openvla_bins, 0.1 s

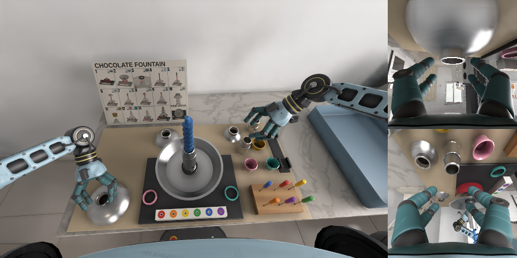R 218 -1 574, -57 50 65, 5 81 -59, 54, tips 19 -35 131, 19 35 131, -19 35 131, -19 -35 131. L -319 239 527, 22 97 12, 95 -24 17, 64, tips 19 40 131, 19 -40 131, -19 -40 131, -19 40 131. Base. Head -3 54. Camera 645, 0 -59 -81

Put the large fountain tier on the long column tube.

128 128 128 128 128 128 123 128 128 128 128 128 128 128 128 128 128 128 128 128 128 128 128 128 128 147 128 128 128 128 128 128 128 128 128 128 128 128 128 128 128 128 128
